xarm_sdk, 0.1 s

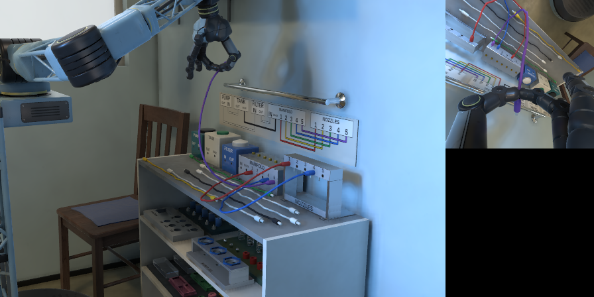R 582 -314 392, 32 17 -93, -50 87 -1, 0, tips 0 -12 158, 30 94 177, 0 6 160, -30 94 177. Camera -274 -1701 491, 52 83 -21, 85 -53 0
arm.set_servo_cartesian([582.4, -314.3, 391.5, -179.4, 21.4, -149.9])
arm.set_gripper_position(0)
arm.move_thumb(0.0, -11.6, 157.8)
arm.move_index(30.3, 93.6, 176.8)
arm.move_middle(0.0, 6.4, 159.9)
arm.move_ring(-30.3, 93.9, 176.7)

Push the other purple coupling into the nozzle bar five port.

arm.set_servo_cartesian([578.5, -368.8, 395.4, -179.2, 22.0, -155.4])
arm.move_thumb(0.0, 0.4, 150.8)
arm.move_index(30.3, 93.3, 177.0)
arm.move_middle(0.0, -11.6, 147.9)
arm.move_ring(-30.3, 94.1, 176.6)
